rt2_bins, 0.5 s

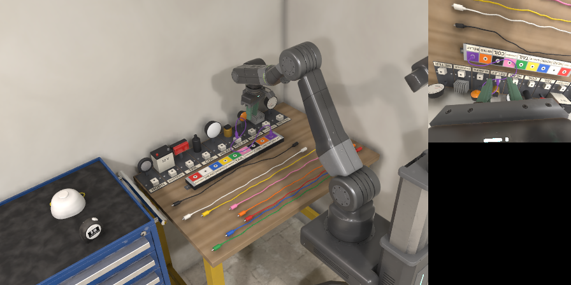R 666 -82 198, 12 3 -99, -26 97 0, 32. Base. Camera -547 873 1205, 68 -42 -59, -58 -81 -9

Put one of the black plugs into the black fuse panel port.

0 100 94 128 117 166 187 181 128 128 128
